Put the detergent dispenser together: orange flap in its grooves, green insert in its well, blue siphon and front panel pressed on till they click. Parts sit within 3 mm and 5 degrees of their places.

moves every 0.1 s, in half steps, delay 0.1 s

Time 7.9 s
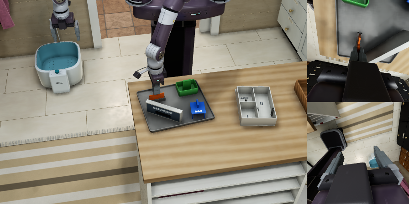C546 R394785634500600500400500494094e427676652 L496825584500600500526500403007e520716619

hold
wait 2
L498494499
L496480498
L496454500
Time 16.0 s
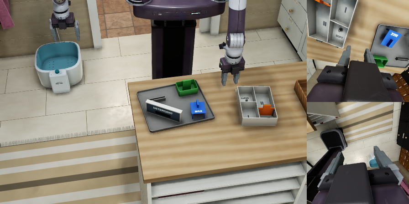C546 R394785634500600500400500494094e427676652 L572808582500600500400500496044e567690615

L411502544502584501500
L411504544502584501500
L410506545502584501500
L409508543499584502500
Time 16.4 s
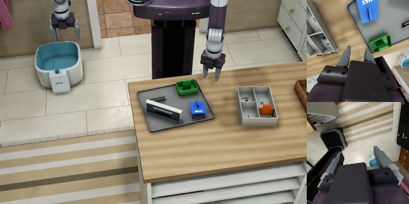C546 R394785634500600500400500494094e427676652 L553808590501600500417501556044e554688618

L411510542501582503500
L419514540502576501500
L427516536502568501500
L445514526502550501500
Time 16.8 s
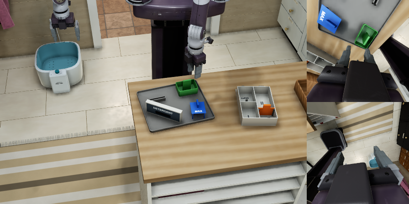C546 R394785634500600500400500494094e427676652 L536810599500600500461500592044e542689622

L464510517500532500500
L481506509499516502500
hold
L496502500
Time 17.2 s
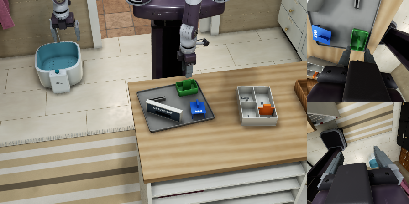C546 R394785634500600500400500494094e427676652 L532811601500600500475500597044e538690623

hold
hold
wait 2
L496504500
hold
